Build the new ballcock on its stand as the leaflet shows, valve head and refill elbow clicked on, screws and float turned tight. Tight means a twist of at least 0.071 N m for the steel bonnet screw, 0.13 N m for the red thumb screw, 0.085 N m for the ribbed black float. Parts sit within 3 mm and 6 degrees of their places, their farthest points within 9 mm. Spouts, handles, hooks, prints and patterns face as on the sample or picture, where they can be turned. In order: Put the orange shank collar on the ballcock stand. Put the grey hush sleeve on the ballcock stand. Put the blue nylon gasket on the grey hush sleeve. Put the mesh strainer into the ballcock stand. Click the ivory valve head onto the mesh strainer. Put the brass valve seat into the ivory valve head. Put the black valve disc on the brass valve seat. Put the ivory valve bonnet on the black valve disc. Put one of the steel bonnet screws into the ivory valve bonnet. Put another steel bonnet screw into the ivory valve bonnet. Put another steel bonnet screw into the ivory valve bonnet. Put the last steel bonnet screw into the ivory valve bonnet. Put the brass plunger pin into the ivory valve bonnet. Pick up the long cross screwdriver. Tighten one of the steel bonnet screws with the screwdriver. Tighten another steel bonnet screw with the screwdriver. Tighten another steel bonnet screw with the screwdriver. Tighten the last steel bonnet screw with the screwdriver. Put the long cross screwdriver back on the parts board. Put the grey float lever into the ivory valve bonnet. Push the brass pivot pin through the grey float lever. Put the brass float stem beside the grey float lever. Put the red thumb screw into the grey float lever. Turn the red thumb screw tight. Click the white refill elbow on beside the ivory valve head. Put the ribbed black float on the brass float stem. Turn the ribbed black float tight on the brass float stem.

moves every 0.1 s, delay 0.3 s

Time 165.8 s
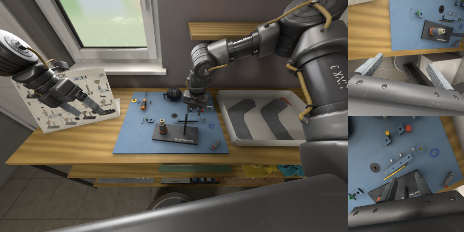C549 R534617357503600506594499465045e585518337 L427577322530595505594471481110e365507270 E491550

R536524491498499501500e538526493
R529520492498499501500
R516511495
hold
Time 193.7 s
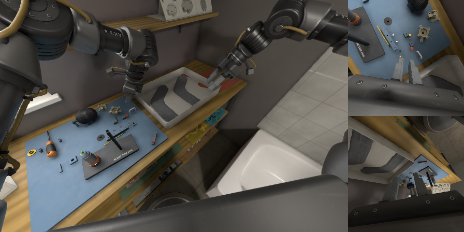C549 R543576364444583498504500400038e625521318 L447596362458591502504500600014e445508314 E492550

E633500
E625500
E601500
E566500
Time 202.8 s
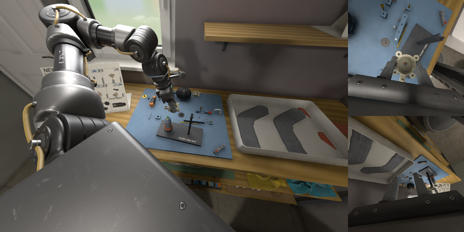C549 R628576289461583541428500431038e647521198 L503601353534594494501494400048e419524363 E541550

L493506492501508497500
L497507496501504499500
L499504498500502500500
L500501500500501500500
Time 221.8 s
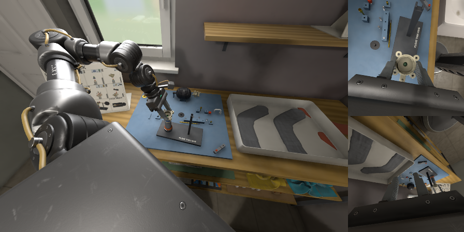C549 R628576289462583541427500431038e647521198 L496606347542590489474500403048e406536359 E541550

hold
hold
L499502501
hold
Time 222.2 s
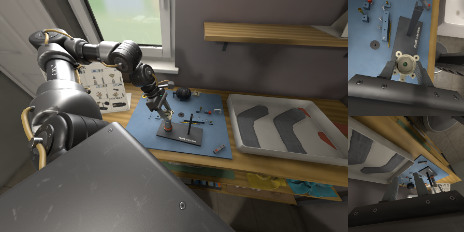C549 R628576289462583541427500431038e646521198 L496606347542590488474500403048e405536359 E541550

hold
L499501501
hold
hold
hold
hold
L500502501
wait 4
L500503501
hold
hold
hold
L500503501
hold
hold
hold
L500504501
hold
L500503501
hold
hold
L500504501
L500507501
L500510501
L500511501
L500512501
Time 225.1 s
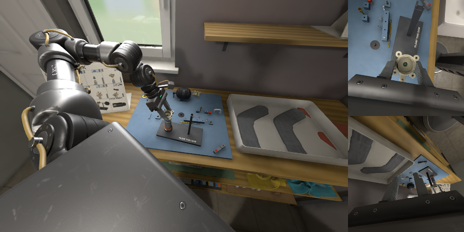C549 R628576289462583541427500431038e647521198 L496607347542590489474500403048e406537359 E541550

L500514501
L499514501
L499515501
hold
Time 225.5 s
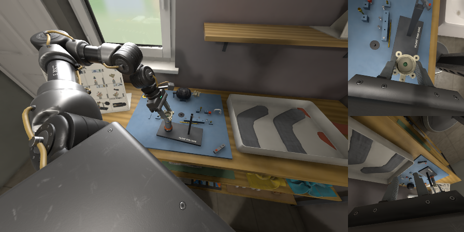C549 R628576290462583541428500431038e647521199 L496608347543590489474501403048e406537360 E541550

L500515501
hold
hold
hold
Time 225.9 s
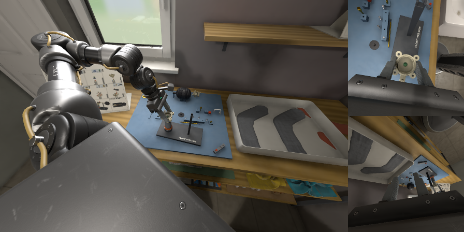C549 R628576290462583541427500431038e647521198 L496609347543590489474501403048e405538359 E541550

L498501502499500501500
L497500502
hold
hold
L497500502
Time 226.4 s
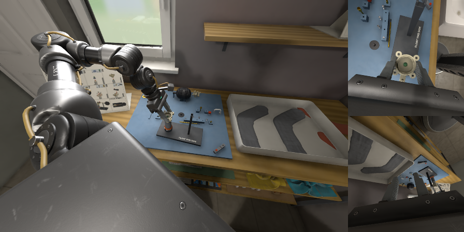C549 R628576290462583541427500431038e646521198 L496609347543590489474500403048e405538359 E541550

hold
hold
L499500500500500500500
hold
hold
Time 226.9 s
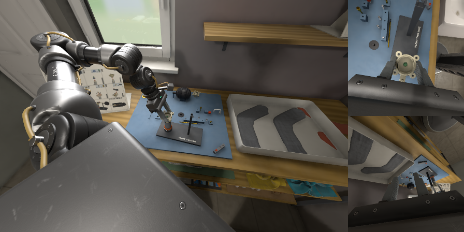C549 R628576289461583541428500431038e646521198 L495609347543590488474500403048e404538358 E541550

hold
L500500500
hold
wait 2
L500500500500500500510
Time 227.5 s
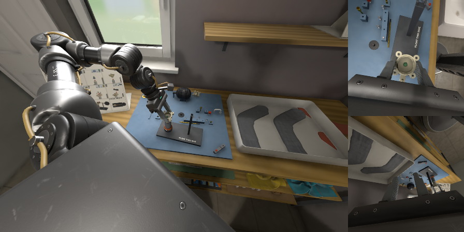C549 R628576289462583540427500431038e647521198 L496609347543589488474500403048e405538359 E541550

L500500500500500500507
hold
hold
hold
hold
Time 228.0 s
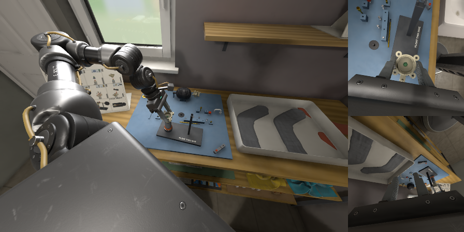C549 R628576289462583540427500431038e647521198 L496609347543589488474500403057e405538359 E541550

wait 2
L498491501500500501500
L495482504501500502500
L489479514501499503500
L482483526501499505500
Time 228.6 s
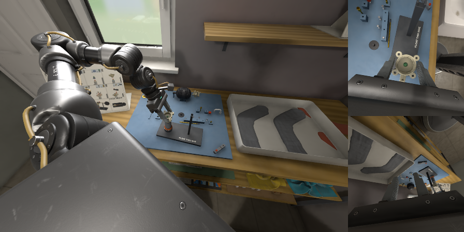C549 R628576289462583540427500431038e647521198 L496609347543589488474500403055e405538359 E541550

L475492538501499506500
L471500545501499507500
L470507547502499508500
L469510547502499508500e500498500
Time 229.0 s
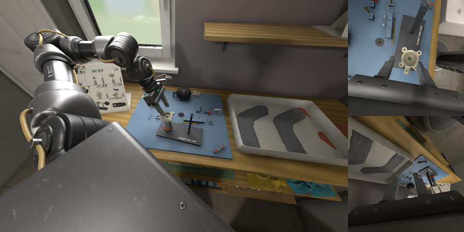C549 R628576289462583541428500431038e646521198 L491602352539591489475500403055e403536357 E541550

L470513546502499508500
L470513545503498508500
L469516545503498509500
L469517546503499509500
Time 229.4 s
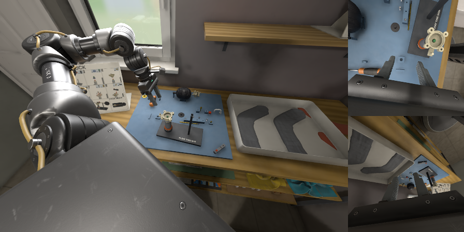C549 R628576289462583540427500431038e647521198 L479603371530595491476498403055e401537356 E541550

L470519545502499508500
L470520545503498508500
L470522545503498508500e520495511
L470523544503499509500
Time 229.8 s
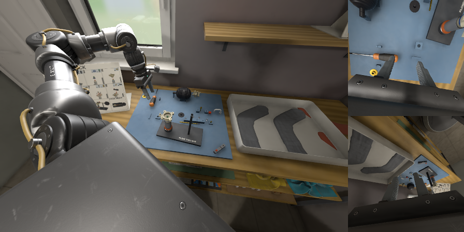C549 R628576289462583541427500431038e647521198 L467609389520598494478499402055e404537358 E541550

L471525543503499509500
L473527541503499508500
L476527536503499507500
L481524528503499506500
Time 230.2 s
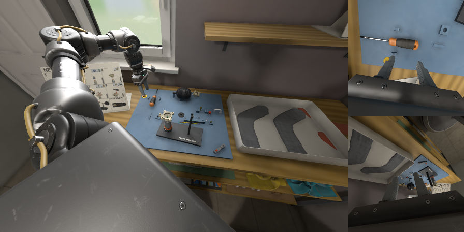C549 R628575289462583541427500431038e647521198 L453618409508600497481498402055e415536364 E541550

L489515516
hold
hold
hold
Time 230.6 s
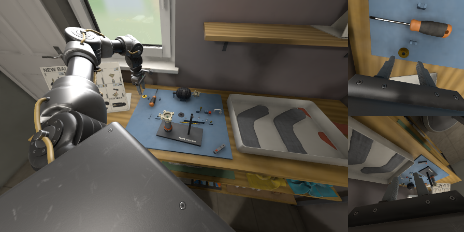C549 R628576289462583540427500431038e647521198 L445628421500600499482499402055e423539367 E541550

hold
hold
L504508500500500500474
L508515498
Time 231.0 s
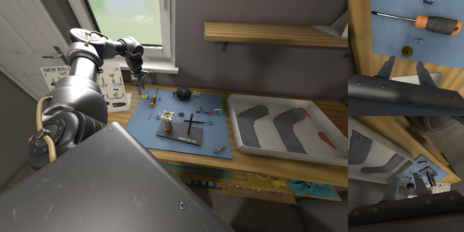C549 R628575289462583541427500431038e647521198 L444629423499600500482500402055e424539368 E541550

L508518498
L506516499500500499500e503511502
L503512499e500509501
L500509499e500506500
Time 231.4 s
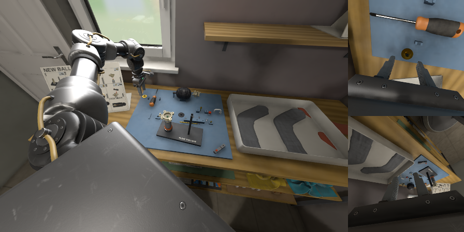C549 R628575289462583541427500431038e647521198 L446632422499600500482500402055e425541369 E541550

L500505500e501505500
hold
hold
L500500499
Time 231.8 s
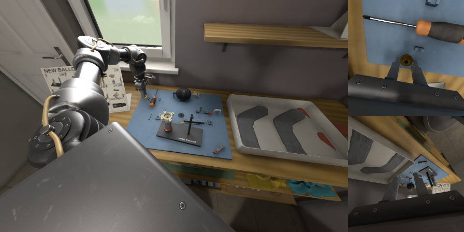C549 R628576289462583540427500431038e647522198 L447638422500600500482500402029e426545369 E541550

hold
hold
L500500500500500500496
hold
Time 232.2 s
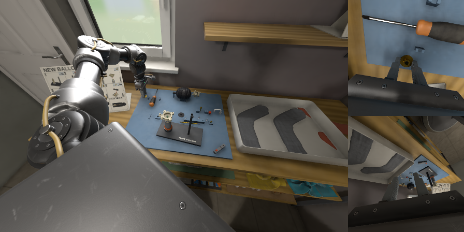C549 R628575289462583540427500431038e646521198 L447638422500600500482500402029e426545369 E541550

L500500500500500500496
L500499500500500500496
L500499500500500500496
L500500500500500500496
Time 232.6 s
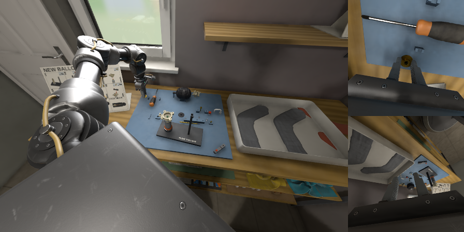C549 R628575289462583540428500431038e647521198 L447638422500600500482500402025e426545369 E541550

L500500500500500500496
L500500500500500500496
hold
L500500500500500500496
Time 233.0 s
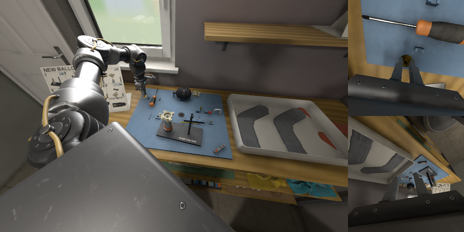C549 R628575289462583540427500431038e647521198 L447638422500600500482500402017e426545369 E541550

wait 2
L500489500
L501478498
L506470490
L512467480
L518467469500501500500
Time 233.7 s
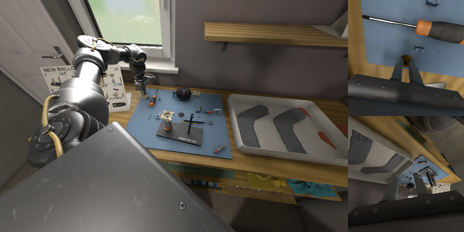C549 R628576289462583540427500431038e647521198 L447635422500600500482500402016e425543369 E541550

L524468462500502500500
L527471457e487486492
L528473455499501500500e494482494
L529475453499502500500e499483496
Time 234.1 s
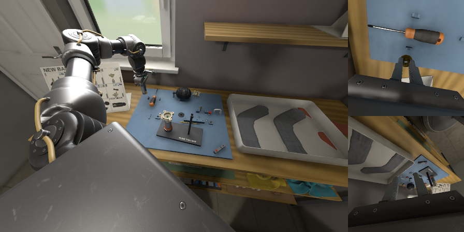C549 R628575289462583540428500431038e647521198 L452624415500600501482501402016e419538366 E541550

L529477453e503481497
L529479453499501500500e506480498
L530481452499501500500e510477499
L530483451498502500500e516476500
